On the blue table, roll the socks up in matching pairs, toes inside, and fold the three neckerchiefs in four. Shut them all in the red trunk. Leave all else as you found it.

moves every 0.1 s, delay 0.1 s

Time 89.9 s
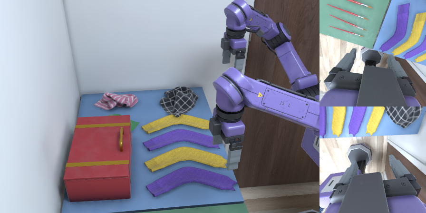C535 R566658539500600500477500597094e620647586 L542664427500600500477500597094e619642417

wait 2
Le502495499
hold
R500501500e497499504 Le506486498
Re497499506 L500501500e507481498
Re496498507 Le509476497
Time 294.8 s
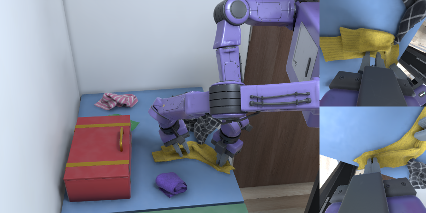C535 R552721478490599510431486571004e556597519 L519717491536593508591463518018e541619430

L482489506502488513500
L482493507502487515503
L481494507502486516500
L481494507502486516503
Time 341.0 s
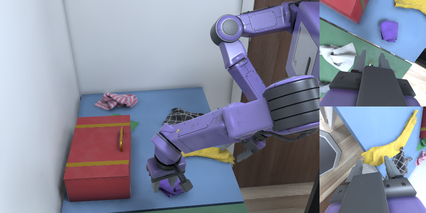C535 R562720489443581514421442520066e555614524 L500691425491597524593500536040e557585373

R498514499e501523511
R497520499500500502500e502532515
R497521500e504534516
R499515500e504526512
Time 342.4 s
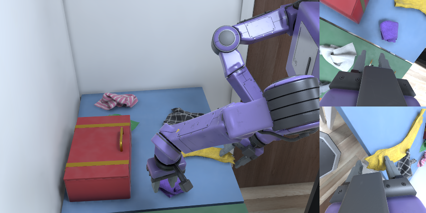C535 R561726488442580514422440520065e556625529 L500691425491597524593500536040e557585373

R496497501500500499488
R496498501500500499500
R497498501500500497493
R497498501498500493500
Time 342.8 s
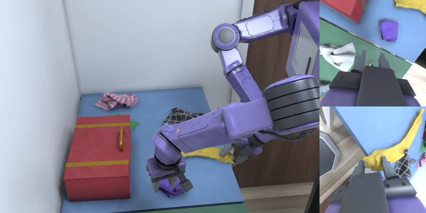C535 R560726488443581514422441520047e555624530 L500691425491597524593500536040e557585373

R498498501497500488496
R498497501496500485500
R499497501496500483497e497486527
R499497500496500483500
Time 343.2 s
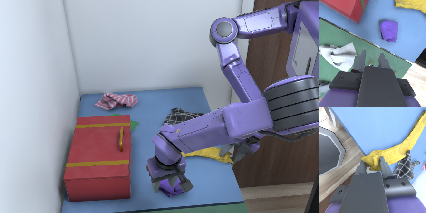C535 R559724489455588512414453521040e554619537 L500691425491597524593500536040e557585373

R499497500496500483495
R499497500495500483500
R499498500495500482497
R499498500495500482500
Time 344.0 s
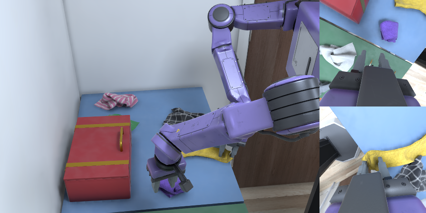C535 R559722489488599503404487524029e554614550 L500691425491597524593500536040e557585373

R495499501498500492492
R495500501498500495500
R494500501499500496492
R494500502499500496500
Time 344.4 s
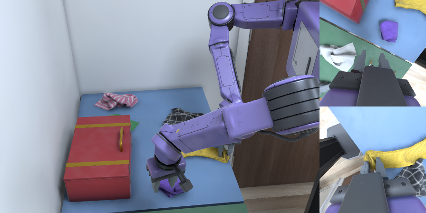C535 R557722489497600501403497524013e555614554 L500691425491597524593500536040e557585373

R494500502499500497493
R496500502500500498493
R497501501500500499500
hold
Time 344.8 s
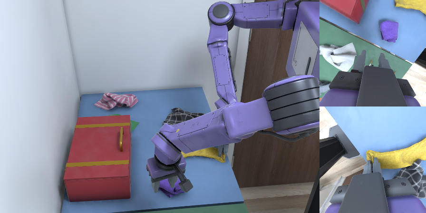C535 R556722490500600500403500524007e555614555 L500691425491597524593500536040e557585373

hold
hold
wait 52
R500496500499500496500
R499491500498500493500
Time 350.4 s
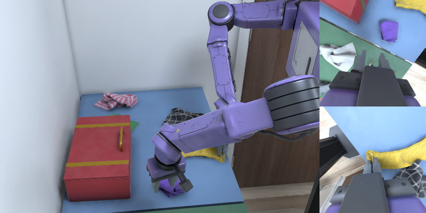C535 R555722490501600500403501524007e555614555 L500691425491597524593500536040e557585373

R499487501497500489500
R498485501497500488500
R496487501496500485500
R493490502496500481500e505511513
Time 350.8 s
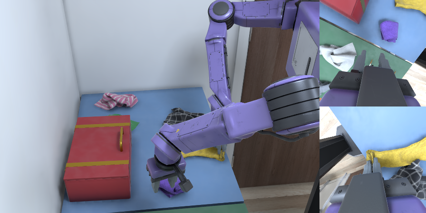C535 R555717490513599497404514524007e556613558 L500691425491597524593500536040e557585373

R490492502495500479500
R488492503494500477500
R488492503494500477500
R488493503494500477500
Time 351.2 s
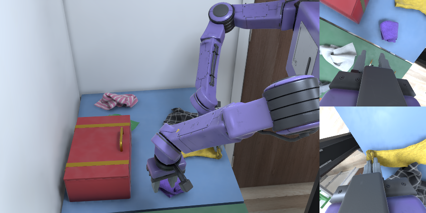C535 R551715491536593492410537523007e557618561 L500691425491597524593500536040e557585373

R488497502494500479500
R487501502494500480500
R486505503495501481500
R485507504495500481500
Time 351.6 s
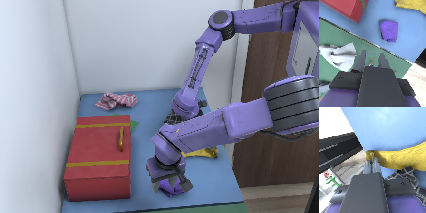C535 R547715492557581487421558520007e558625556 L500691425491597524593500536040e557585373

R485507504495500482500
R486506503495500483500
R490504502497500488500
hold
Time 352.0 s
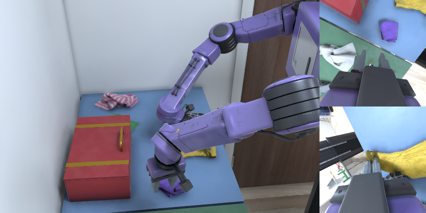C535 R542717493571568483434573516006e558633547 L500691425491597524593500536040e557585373

hold
hold
hold
hold
hold
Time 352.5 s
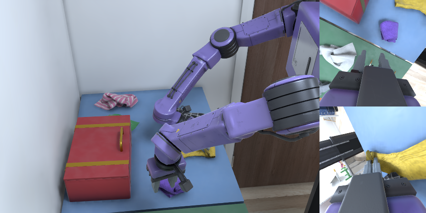C535 R542717493572567483435574516006e558634545 L500691425491597524593500536040e557585373

hold
R497500501500501500509
R494500502500501500511
R492500502
R491500502
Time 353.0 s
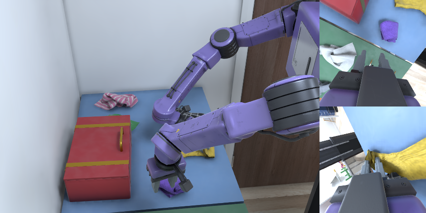C535 R541717493572567482435574517017e558634544 L500691425491597524593500536040e557585373

R488498502500500501500
R485497504500499502500
R482495505
R482494505501500504506
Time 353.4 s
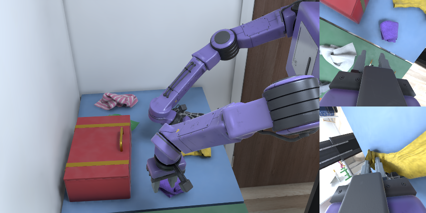C535 R536716494571568483434573516017e558635541 L500691425491597524593500536040e557585373

R486490503502500508500
R491485502504500513506e494476529
R495481502504500516500e494468538
R499480501504500518503e496466539
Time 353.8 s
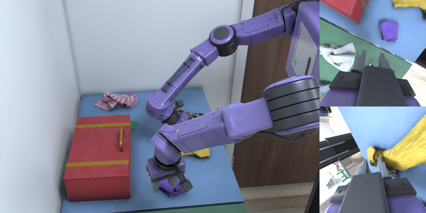C535 R533713495565574485428567518029e557631543 L499691425491597524593500536040e557585373

R503485500505500520500
R508492498505500521500
R512497497505500522500
R514499496505500523504
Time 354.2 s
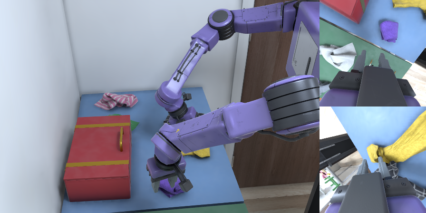C535 R534709495544589490414546522032e556618557 L500691425491597524593500536040e557585373

R514499496505500523500
R514498496506500523503e501471509
R514498497506500523500e500474503
R514498496506500523500
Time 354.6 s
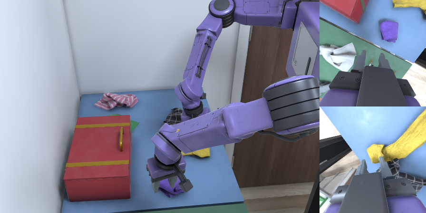C535 R538709494520598496405520524039e557609560 L500691425491597524593500536040e557585373

R514498496505499523500
R514498496505499524504
R514497497506499524500
R513496497505500522500
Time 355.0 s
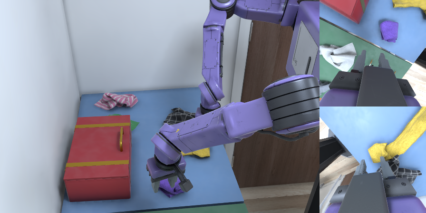C535 R543708493494600502403494524043e556600556 L500691425491597524593500536040e556585373

R509497498504500516500
hold
hold
R500500500
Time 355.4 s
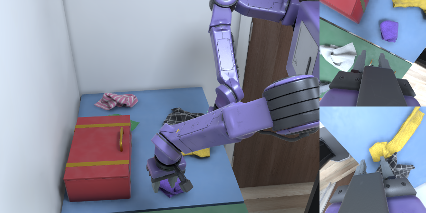C535 R545707492480598505405480524043e555596551 L500691425491597524593500536040e556585373

hold
hold
R497509502500495501500e500509505
R494517504500489502496
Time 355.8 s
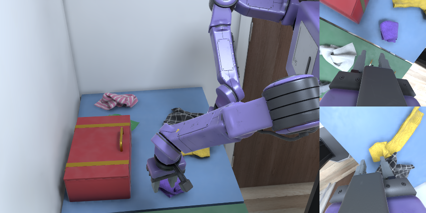C535 R545707492480598505405479523043e555596551 L500691425491597524593500536040e557585373

R492525507500485503500
R491525507500484503500
R494519506500488502500
R497511503
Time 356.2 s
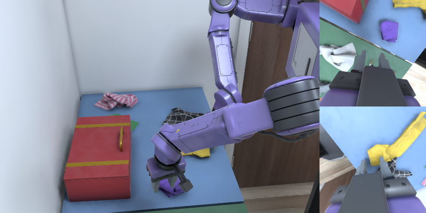C535 R542715494477597502403477507039e555602552 L500691425491597524593500536040e557585373

hold
hold
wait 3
R500501500
R500503500
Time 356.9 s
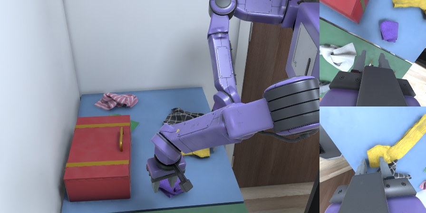C535 R542716494476597501403476505039e555603553 L500691425491597524593500536040e557585373

R500506500
R500507500
R500508500
R500508500
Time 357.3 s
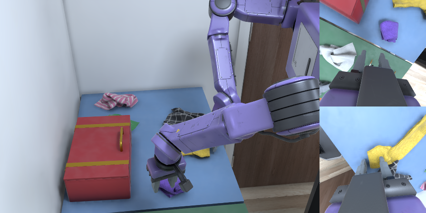C535 R542718494476597501403476505039e555604552 L500691425491597524593500536040e557585373

R500508500
R500508500
R500507500
R500506500
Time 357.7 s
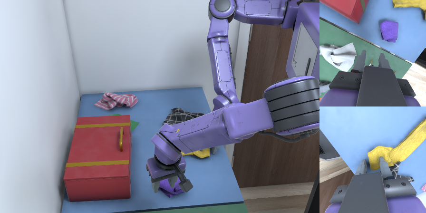C535 R542721494476597501403476505039e554606551 L500691425491597524593500536040e557585373

hold
R500500500
hold
hold
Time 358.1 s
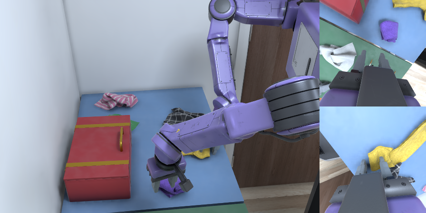C535 R542721494476597501403476505039e554606551 L500691425491597524593500536040e557585373

hold
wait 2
R500500500500500500491
R499501500
R498501501500500501482
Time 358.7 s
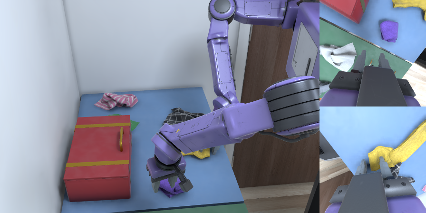C535 R542721494476597501403476505031e554606551 L500691425491597524593500536040e557585373

R497502501
R496502501500500500493
R496501501500500497500
R496501501500500495494
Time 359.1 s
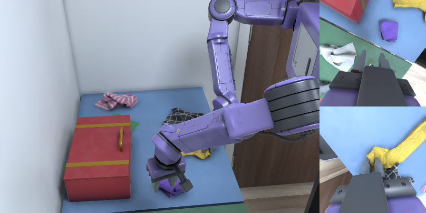C535 R541721494476597501403476505015e554606551 L500691425491597524593500536040e557585373

R495500501500500493500
R495500501500500492497
R495500500500500491500
R495500500499500491500
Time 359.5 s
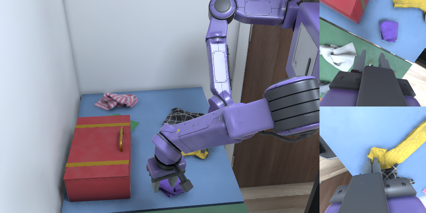C535 R540721495481598501402481505006e554606551 L500691425491597524593500536040e557585373

hold
hold
R499501500500500499496
hold
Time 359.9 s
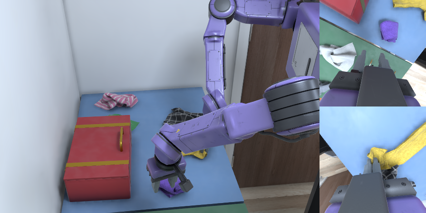C535 R539721495489599501401489505005e554606552 L500691425491597524593500536040e557585373

hold
hold
hold
R500500500
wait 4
R498496501500500493508
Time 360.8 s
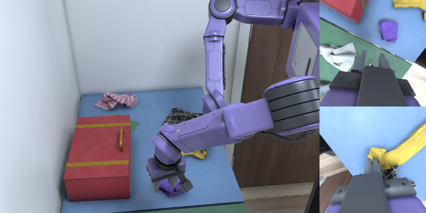C535 R539721495489599501401489505005e554606552 L500691425491597524593500536040e557585373

R497492501499499486490
R495488501499499480500
R495486500498499478500
R493488499498499478500
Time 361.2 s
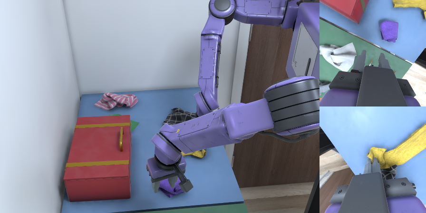C535 R537718495506600501400506504005e555607554 L500691425491597524593500536040e557585373

R492490499498499479500
R490492499499499480500
R490493499499499481500
R489493500499499481500
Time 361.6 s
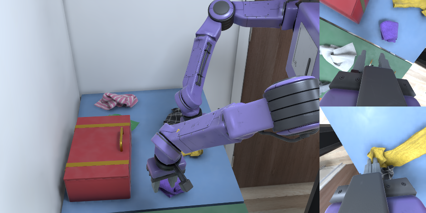C535 R534715495528596500404528503005e555612552 L500691425491597524593500536040e557585373

R489494500499499481500
R489497500499499481500
R489501499500499482500
R489503499500499483500
